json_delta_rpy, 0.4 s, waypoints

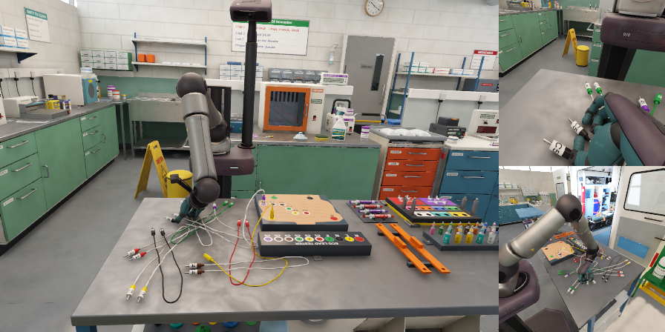R 410 -112 -3, -9 -52 -85, -99 12 4, 11, tips 19 29 106, 17 66 108, 7 44 74, -10 40 66, -22 39 59. Base. Camera 1384 43 506, -95 9 -30, 7 100 5

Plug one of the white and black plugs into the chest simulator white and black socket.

{"arm": {"position": {"x": 0.0, "y": 0.0, "z": -2.0}, "rotation": {"roll": 0.0, "pitch": 0.3, "yaw": -0.2}, "grip": 0.05, "thumb": {"thumb_x": -1.8, "thumb_y": 4.1, "thumb_z": 0.9}, "index": {"index_x": 1.0, "index_y": -5.0, "index_z": 0.0}, "middle": {"middle_x": 0.0, "middle_y": 0.1, "middle_z": 0.2}, "ring": {"ring_x": -0.1, "ring_y": 0.0, "ring_z": -0.2}, "little": {"little_x": 0.6, "little_y": 0.1, "little_z": -0.4}}, "base": {"forward": 0.0, "left": 0.3, "turn_left": 0.0}}
